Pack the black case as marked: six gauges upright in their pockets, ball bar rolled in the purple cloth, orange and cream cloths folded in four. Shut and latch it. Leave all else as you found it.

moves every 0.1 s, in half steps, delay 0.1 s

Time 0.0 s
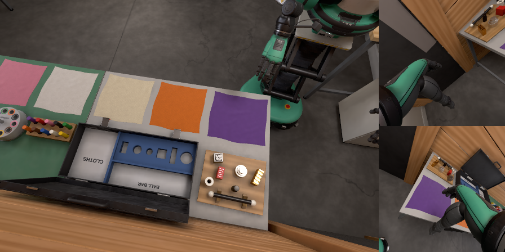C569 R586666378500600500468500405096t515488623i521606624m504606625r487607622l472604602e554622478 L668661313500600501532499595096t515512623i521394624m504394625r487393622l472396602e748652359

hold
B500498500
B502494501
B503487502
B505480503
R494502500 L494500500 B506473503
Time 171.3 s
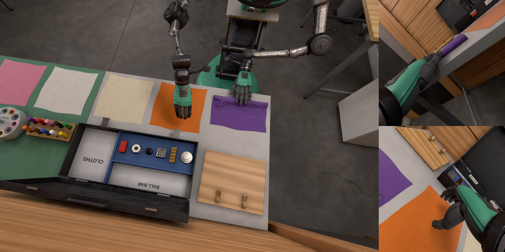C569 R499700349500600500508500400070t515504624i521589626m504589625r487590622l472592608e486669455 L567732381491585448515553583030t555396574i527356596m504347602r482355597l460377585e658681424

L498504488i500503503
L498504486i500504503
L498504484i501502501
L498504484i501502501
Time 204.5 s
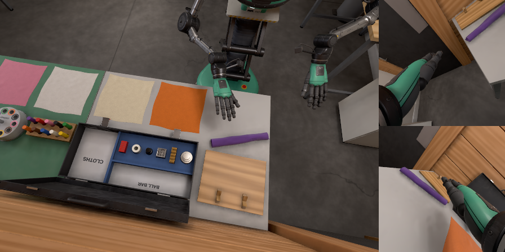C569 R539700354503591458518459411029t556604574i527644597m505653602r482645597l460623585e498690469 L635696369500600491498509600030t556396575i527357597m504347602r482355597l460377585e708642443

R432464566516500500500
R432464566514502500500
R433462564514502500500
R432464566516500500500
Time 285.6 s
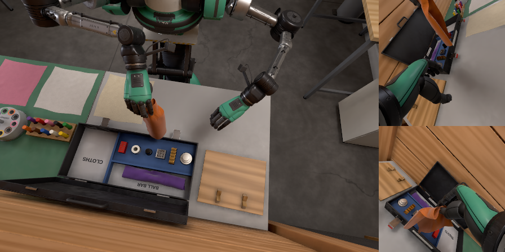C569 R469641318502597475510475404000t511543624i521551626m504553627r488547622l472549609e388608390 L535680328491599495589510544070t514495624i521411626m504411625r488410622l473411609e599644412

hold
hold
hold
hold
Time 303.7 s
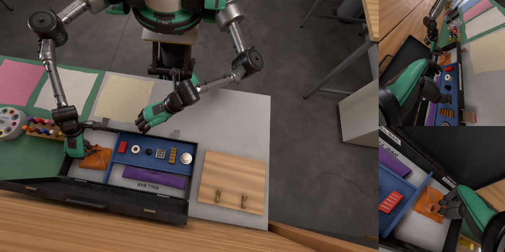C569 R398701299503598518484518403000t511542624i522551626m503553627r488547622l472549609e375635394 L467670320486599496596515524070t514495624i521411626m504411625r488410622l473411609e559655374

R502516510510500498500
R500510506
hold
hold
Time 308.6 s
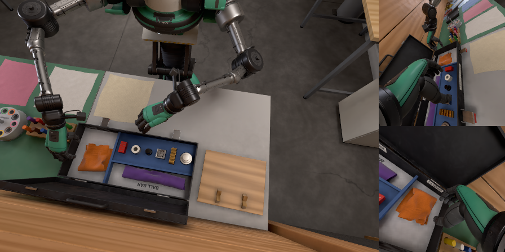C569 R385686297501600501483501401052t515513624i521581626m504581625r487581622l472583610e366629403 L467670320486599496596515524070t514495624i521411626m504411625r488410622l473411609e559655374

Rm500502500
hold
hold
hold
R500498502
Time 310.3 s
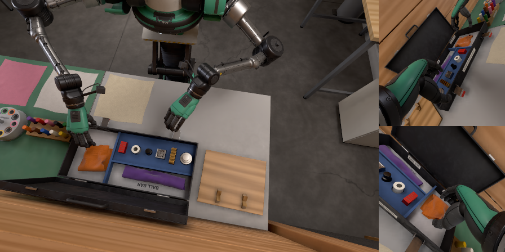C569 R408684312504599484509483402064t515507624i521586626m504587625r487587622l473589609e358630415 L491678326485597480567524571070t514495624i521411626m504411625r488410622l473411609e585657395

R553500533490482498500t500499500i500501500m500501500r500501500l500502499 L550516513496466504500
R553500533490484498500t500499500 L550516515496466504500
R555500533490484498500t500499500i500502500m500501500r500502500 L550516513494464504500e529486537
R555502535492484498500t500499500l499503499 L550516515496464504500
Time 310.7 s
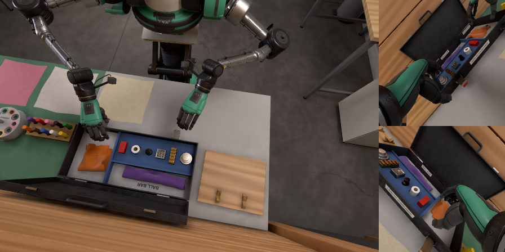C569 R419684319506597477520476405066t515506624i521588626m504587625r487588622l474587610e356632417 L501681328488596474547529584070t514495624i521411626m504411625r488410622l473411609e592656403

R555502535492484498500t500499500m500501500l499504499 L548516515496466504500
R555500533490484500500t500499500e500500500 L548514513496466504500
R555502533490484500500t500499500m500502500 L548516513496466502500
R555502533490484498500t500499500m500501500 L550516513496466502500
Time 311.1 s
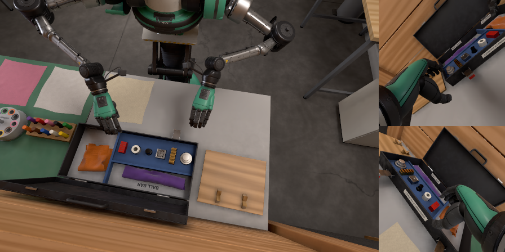C569 R431684325510595471530470409068t515505624i521588626m504589625r487589622l473591609e356633417 L511684331492595469525532591070t514495624i521411626m504411625r488410622l473411609e596653410

R551502533492484498500r500501500l500501500 L546514513496468504500
R534500521494490500500 L530510509498478502500
L512504504
R502500500
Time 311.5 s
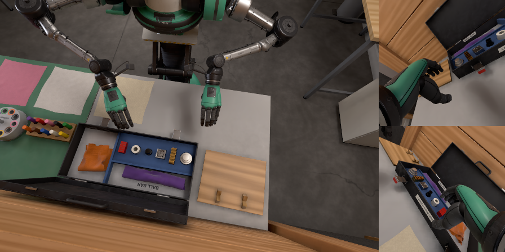C569 R438685329512594468536466413069t515505625i521588626m504589625r487590622l473591609e356634417 L518686332496594466510534594070t514495624i521411626m504411625r488410622l473411609e598652413

hold
hold
B498500497
B492498487
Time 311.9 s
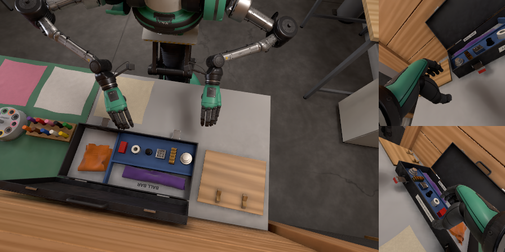C569 R438685329512594468536466413069t515505625i521588626m504589625r487590622l473590609e356634417 L517686332496594466510534594070t514495624i521411626m504411625r488410622l473411609e598652413

B484496473
L498496504498500500500 B475494458
B467493445
B460492434
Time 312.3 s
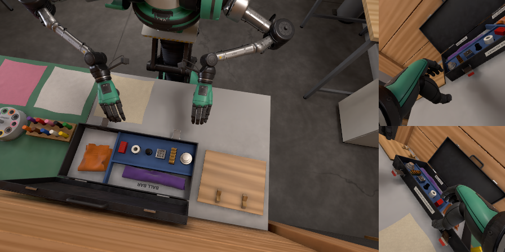C569 R424685343509594468527466410069t515505625i521588626m504589625r487590622l473590609e352634439 L503686337493594467520534592070t514495624i521411626m504411625r488410622l473411609e591652410

B456491426
B453491422
B452491420
B453492421
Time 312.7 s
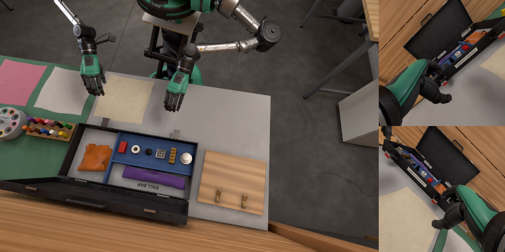C569 R400685376502594466507466406069t515505625i521588626m504589625r487590622l473590609e350634485 L476686354486594469539534586070t514495624i521411626m504411625r488410622l473411609e578652405

B456492425
B461492433
B467493444
B474494456
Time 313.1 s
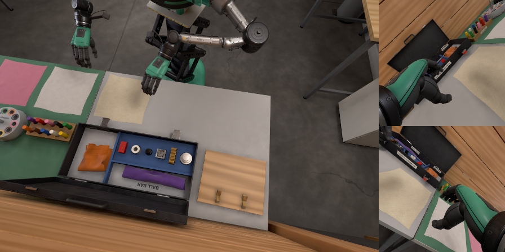C569 R385685409495594466489466407069t515505625i521588626m504589625r487590622l473590609e357634525 L456686373480594472554535577070t514495624i521411626m504411625r488410622l473411609e565652404

B482496470
B492498485
hold
hold
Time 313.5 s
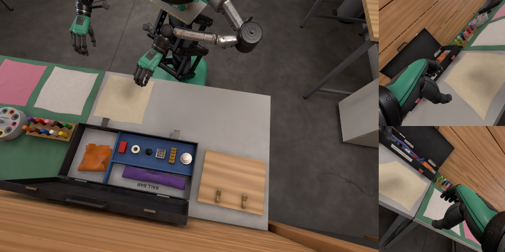C569 R382684419493594466484466407069t515505625i521588626m504589625r487590622l473590609e360634537 L451686379478594473559535573070t514495624i521411626m504411625r488410622l473411609e562652404

hold
hold
hold
R514516502492494500500 L500520518496494504500
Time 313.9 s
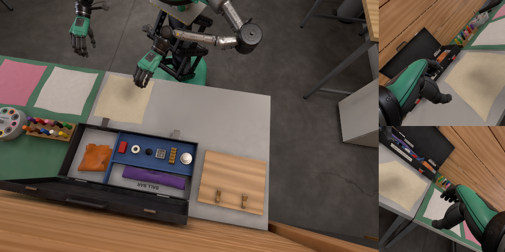C569 R382685419493594467484466407069t515505625i521588626m504589625r487590622l473590609e360634536 L451686379479594473558534573070t514495624i521411626m504411625r488410622l473411609e562652404

R526534501484490500500 L497546530490490506500
R534548503480488500500 L495560540488488508500
R534544505478486502500 L495556540488486508500
R534544507478486502500 L495554542488486508500
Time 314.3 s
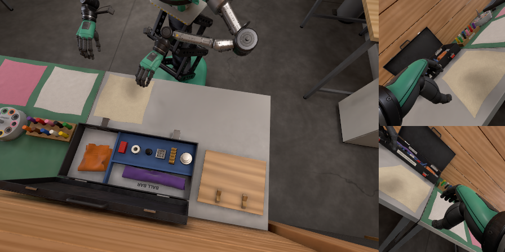C569 R388692418496589455491455411069t515505625i521589626m504589625r487590622l473590609e361642539 L450696385477591465551542575070t514495624i521411626m504411625r488410622l473411609e559661406

R534544505480486500500 L497554542486486508500
R534544503480486500500 L501546546484490510500
R532544501480486500500 L505536550482492510500
R530544501480490502500 L507528552480492510500
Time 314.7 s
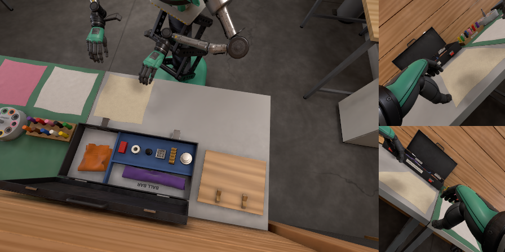C569 R395701419501582443500443418069t515505625i521589626m504589625r487590622l473590609e363652542 L450705394474585454542553574070t514495624i521411626m504411625r488410622l473411609e556673411

R524544497482492500500e520558504 L509528550480490510500e487544528
R520544492484494500500 L507532544482492512500
R516544488486494500500 L505536538482494510500
R516544486486494500500 L505540530484494508500
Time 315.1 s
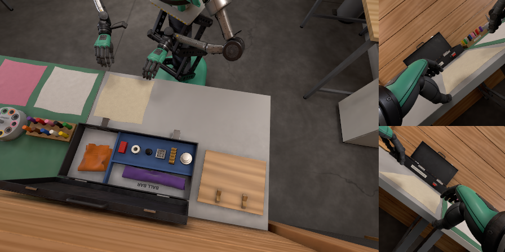C569 R399710417503575434503434425069t515505625i521589626m504589625r487590622l473590609e368664542 L452711402471576441533565568070t514495624i521411626m504411625r488410622l473411609e554681417

R516544486486496500500 L504542522486494506500
R512540486488498500500 L502540508490496506500
R506534484492498500500 L498534496494498504500
R500528480 L498526486
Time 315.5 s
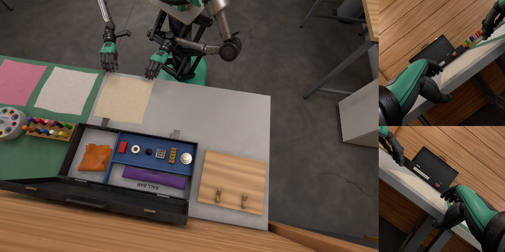C569 R401718414505570429505429430069t515505625i521589626m504589625r487590622l473590609e376677542 L452719404470570435528572564070t514495624i521411626m504411625r488410622l473411609e552685421

R498524478 L496522480
R498518480 L496518480
R498516482 L498516484
R498514486 L498514488
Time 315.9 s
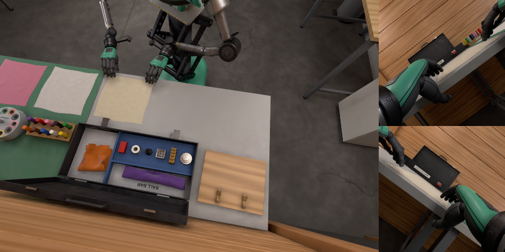C569 R401722410506570429505428430069t515505625i521589626m504589625r487590622l473590609e378681539 L451723401470570435528572564070t514495624i521411626m504411625r488410622l473411609e552686421

R498510488 L498512490
R498504494
R498502498 L500502498498500500500
hold
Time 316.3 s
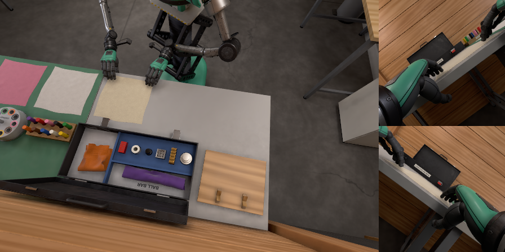C569 R400723408506570429505428430069t515505625i521589626m504589625r487590622l473590609e379682537 L451724399470570435528572563070t514495624i521411626m504411625r488410622l473411609e551686421

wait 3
R500500500 L500500500
R500502500 L500502500
R500504500
R502504500 L500502500
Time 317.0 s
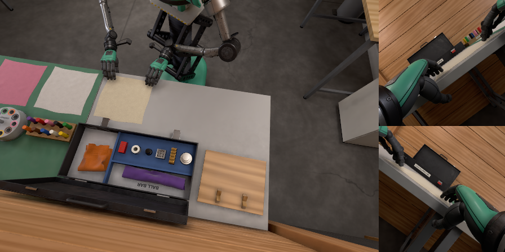C569 R400724408505570429505428430069t515505625i521589626m504589625r487590622l473590609e379682537 L451725399470569434528572563070t514495624i521411626m504411625r488410622l473411609e551686421

R502504500 L500502500
R500504500 L500504500
R500504500i500500499
R500504502 L500502502
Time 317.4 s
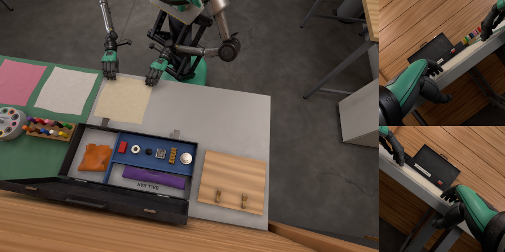C569 R400724408505570428505428431070t515505625i521590626m504590625r487590622l473590609e379682537 L451725399470569434528572563070t514495624i521411626m504411625r488410622l473411609e551686421

R500504502500500500500 L500502502
R500504506 L502504506
R502502508m501499500 L502504508
R502502512m501498500 L504502512
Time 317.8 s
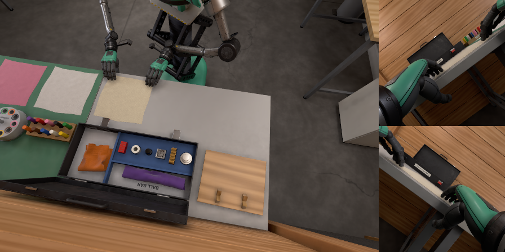C569 R400725409505569428505428431071t515505625i521591625m504591625r487590622l473590609e379682538 L451726400470569434528572563070t514495624i521410626m504410625r488410622l473411609e551686421

R502502516i500498501 L504502516
R502502518m500497500 L504502520
R504502520i500497501 L502502522i500502500m500502500
R504504522m500496500 L502502522
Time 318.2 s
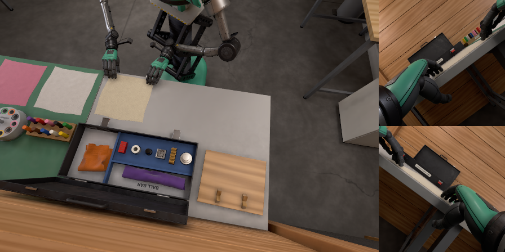C569 R401725412505569428505428431071t515505625i521591625m504591625r487590622l473590609e379681541 L452726403470569434528572563071t514495624i521409625m504409625r488410622l473411609e551687423

R504504522 L504502522
R502504522i500496500 L504502520i500503500m501503500
R504502520m500496500 L504502520
R502504518 L502502518
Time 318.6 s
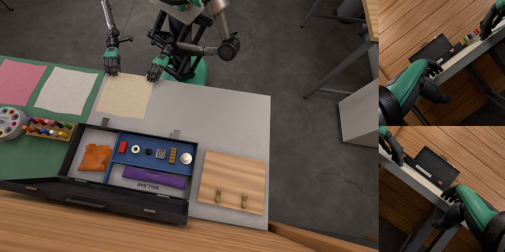C569 R402725416505569428505428431070t515505625i521590626m504590625r487590622l473590609e379680544 L453726407470569434528572563071t514495624i521410625m504409625r488410622l473411609e551688424

R502504514i500496500 L502502516i500503500m500504500
R502504512 L502502512
R500504508 L502502508i500503500
R500504506
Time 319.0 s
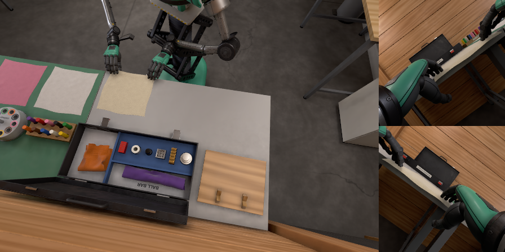C569 R402725418505569428505428431070t515505624i521589625m504590625r487590622l473590609e378679546 L453726410470569434528572563070t514495624i521410625m504410625r488410622l473411609e551689425

Rm499496500
Lm499504500
hold
Li500503501
hold
L500504500m500504500
R498504502m501497500
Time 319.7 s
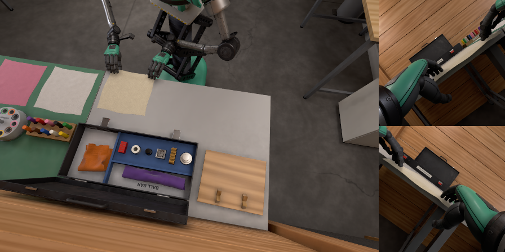C569 R402725419505569428505428431069t515505625i521589625m503589625r487590622l473590609e378679546 L453726411470569434528573563070t514495624i521411626m504411625r488410622l473411609e551689426

R498504504 L500504502
R500502504 L500502502
R500500502t500502500i500496500m500496500r500498500l500499500 L500500500t501498500m501504500r500502500l500499500
R498496496t500507500i500496500m500498500r500493500l500495500 L498494494504500498500t501496500i500501500m500501500r500505500l500502500
R496492488t500502500i500498500m500498500r500499500l500499500 L496490486t501488500i500504500m500503500l500503500
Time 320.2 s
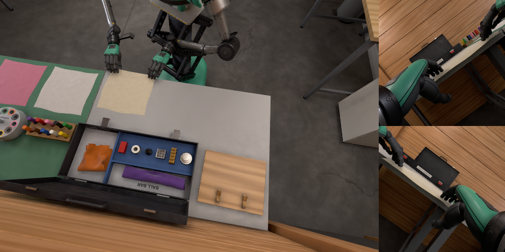C569 R402724419505569428505428431067t515506625i521587625m504589625r487589622l473588609e378679546 L453726411470569434528572563068t515495624i521411626m504411625r488411622l473411609e551689425

R494492482502500500500t500502500i500497500r500495500l499498499 L494490480t500497500i500503500m500504500l500502500
R496492480t500510500i500493500m500496500r500495500l499498499 L496492480t500498500i500503500m500505500r500503500l500502500
R496494482t500503500i500497500m500495500r500496500l499501499 L498494482i500503500m500504500r500503500l500502500
R496494482t500502500i500498500m500498500r500496500l500499499 L498494484t500497500i500503500m500505500r500505500l500504500
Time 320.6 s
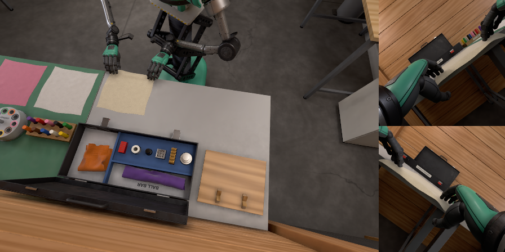C569 R402723416506570429505429430055t515513625i521582625m504585625r487582622l473583610e378680544 L452724408471570435529571564058t515489624i521415626m504416625r488416622l473415609e552688424

R496494482t501510499i500493500m500496500r500495500l500495500 L496494482i500504500
R498494482t500504500i500495500m500495500l500496500 L496494482t500496500i500504500m500505500r500505500l500504500
R496496484i500497500m500495500l500498500 L496496482t500497500i500504500r500503500
R496496484t500502500i500498500m500499500r500497500l500497500 L498496484t500496500i500505500m500505500r500504500l500504500
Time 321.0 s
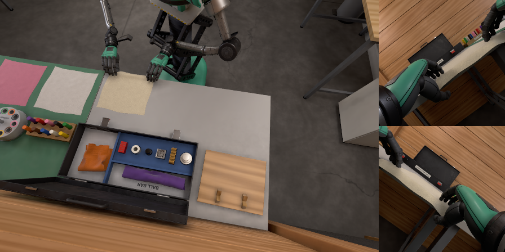C569 R401722413506570429505429430044t515519624i521576625m504580625r487577622l473580609e379681541 L452723404471570435529571564050t515485624i521420626m504422625r488422622l473419609e552687423

R498494492t500512498i500493499m500498499r500496500l500495500 L500496492t500496500i500505500l500503500
Rt500503500i500496500m500495500r500496500l500497500 L500494500t500495499i500503499r500505500l500505500
R502496506l500498500 L500496504t500499500i500503500m500502500r500502500l500501500
R500496506t500499501i500498501m500496501r500496500l500496500 L500496506t500497500i500506500m500505500r500505500l500504500
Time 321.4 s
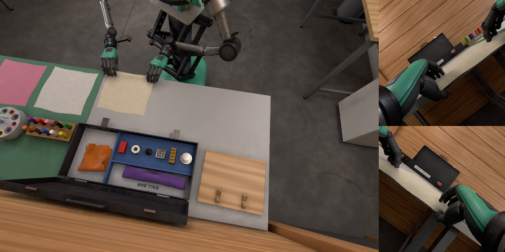C569 R401721411505570429505429430034t515524624i521572625m504576625r487573622l473575609e378681541 L452722403471570435529571564040t515480624i521425625m504426625r488426622l473424609e552686422

R500496504m500495500 L502496506t500497500i500505500l500504500
R500494504t500505499i500497499m500498499r500495500l500495500 L502494504t500496500i500506500m500505500r500505500l500504500
R502494504t501515497i500492498m500495499r500495500l500495500 L502494504t500496500m500504500l500504500
R502494504t502525492i499487496m500493498 L500494504i500505500m500505500r500505500l500505500
